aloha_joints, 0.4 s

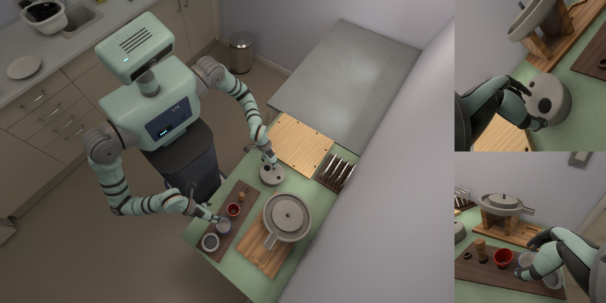R joints 15 25 -25 130 52 -94 84, 402 -80 949, 0 50 -86, 100 -1 0, 48, tips 13 9 104, 18 70 106, 3 70 105. L joints 3 37 -16 124 42 -93 65, 395 267 861, 0 0 -100, -100 -8 0, 35, tips 13 -7 104, 12 -72 106, 6 -36 62. Torso joints 304. Base. Camera 596 -139 1876, -35 27 -90, 67 74 -4
[0.046, 0.645, -0.283, 2.172, 0.732, -1.622, 1.141, 0.44, 0.013, -0.007, 0.104, 0.012, -0.072, 0.106, 0.006, -0.036, 0.062, 0.266, 0.444, -0.430, 2.262, 0.903, -1.638, 1.468, 0.59, 0.013, 0.009, 0.104, 0.018, 0.070, 0.106, 0.003, 0.070, 0.105, 0.304, 0.000, 0.000, 0.000]

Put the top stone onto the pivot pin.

[0.150, 0.621, -0.300, 2.070, 0.746, -1.612, 1.111, 0.43, 0.013, -0.007, 0.104, 0.013, -0.072, 0.106, 0.006, -0.036, 0.062, 0.265, 0.444, -0.431, 2.263, 0.903, -1.638, 1.468, 0.60, 0.013, 0.009, 0.104, 0.018, 0.070, 0.106, 0.003, 0.070, 0.105, 0.304, 0.000, 0.000, 0.000]
